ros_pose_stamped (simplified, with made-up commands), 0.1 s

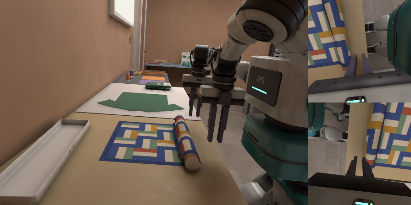R 300 -220 80, 0 0 -100, 100 -1 0, 20. L 272 29 79, 0 0 -100, -100 0 0, 20. Base. Camera 469 669 353, 1 -97 -26, -100 -3 6
right_pose: {position: {x: 0.2999, y: -0.2204, z: 0.0797}, orientation: {x: 0.712, y: 0.703, z: 0.001, w: 0.002}}
right_gripper: {position: 0.0198}
left_pose: {position: {x: 0.2720, y: 0.0294, z: 0.0787}, orientation: {x: -0.707, y: 0.708, z: -0.001, w: 0.002}}
left_gripper: {position: 0.0195}
base: {forward: 0.0000, left: 0.0000, turn_left: 0.000}

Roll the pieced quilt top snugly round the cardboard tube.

right_pose: {position: {x: 0.3010, y: -0.2206, z: 0.0791}, orientation: {x: 0.712, y: 0.703, z: 0.000, w: 0.000}}
left_pose: {position: {x: 0.2731, y: 0.0296, z: 0.0784}, orientation: {x: -0.707, y: 0.708, z: 0.001, w: 0.001}}
base: {forward: 0.0372, left: 0.0000, turn_left: 0.000}
